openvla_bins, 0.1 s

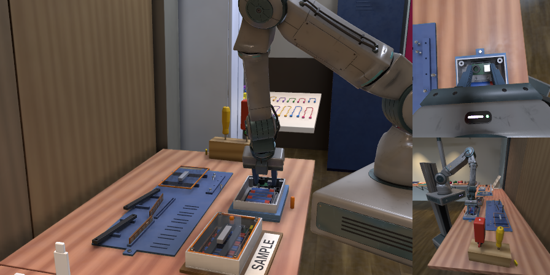R 174 125 1295, 15 70 70, 96 6 -26, 40. Base. Camera 470, 0 -97 -24

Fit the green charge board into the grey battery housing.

128 130 129 128 129 128 69 128 128 128
